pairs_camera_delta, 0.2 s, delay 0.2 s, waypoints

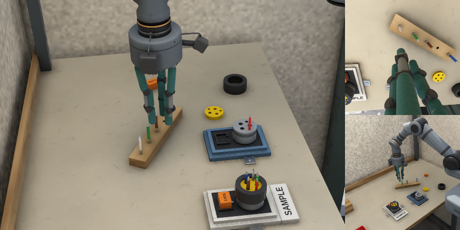R -23 1 1195, 5 81 59, -76 -35 54, 24. Camera 1677, -4 -81 -59

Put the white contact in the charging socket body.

position x=-45 y=+22 z=+6 rotation rx=+0.0 ry=+0.0 rz=+0.6
